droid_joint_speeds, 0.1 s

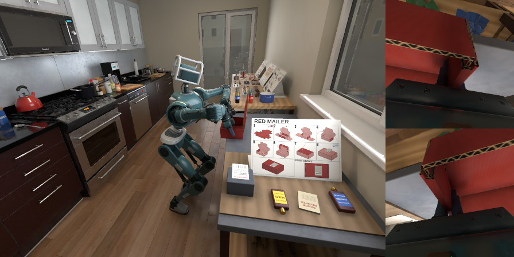R joints 108 28 -107 128 71 -77 99, 398 -60 42, 43 3 -90, -7 100 0, 9. L joints 96 54 -100 140 64 -84 92, 374 179 24, 41 2 -91, -7 100 0, 9. Torso joints 252. Base. Camera 525 -1271 648, -31 85 -42, 95 32 -6

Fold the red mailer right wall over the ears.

[-0.10, 0.01, -0.06, 0.01, -0.11, 0.03, 0.10, 0.93, -0.01, 0.01, -0.01, 0.01, -0.02, 0.01, -0.02, 0.93, 0.000, 0.000, 0.000, 0.00]
